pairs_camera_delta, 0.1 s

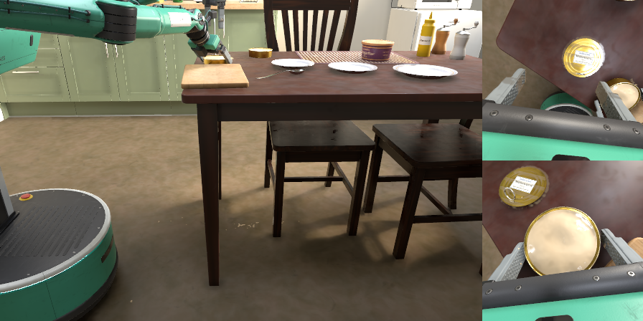R -96 -383 1394, 35 38 86, 86 22 -45, 110. L -110 -564 1517, -1 90 43, 50 38 -78, 106. Camera 1021, 0 -90 -43

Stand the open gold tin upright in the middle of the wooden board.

R: position x=+1 y=+1 z=+5 rotation rx=+0.0 ry=+0.2 rz=-0.1 | L: position x=+0 y=+0 z=+0
